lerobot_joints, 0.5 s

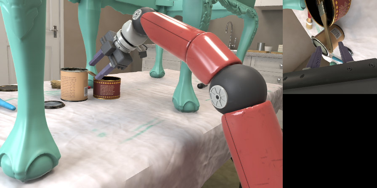R joints 27 20 -30 56 36 66 -109, 552 -395 109, 69 -25 -68, -52 47 -71, 45. Torso joints 106. Camera 327 387 209, 10 -97 -21, -99 -11 6
{"j1.pos": 26.7, "j2.pos": 20.1, "j3.pos": -30.1, "j4.pos": 55.6, "j5.pos": 36.0, "j6.pos": 66.2, "j7.pos": -108.8, "grip.pos": 41, "t1.pos": 105.6}

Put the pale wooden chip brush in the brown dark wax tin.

{"j1.pos": 20.0, "j2.pos": 4.2, "j3.pos": -29.2, "j4.pos": 77.6, "j5.pos": 30.0, "j6.pos": 56.0, "j7.pos": -110.6, "grip.pos": 73, "t1.pos": 105.6}
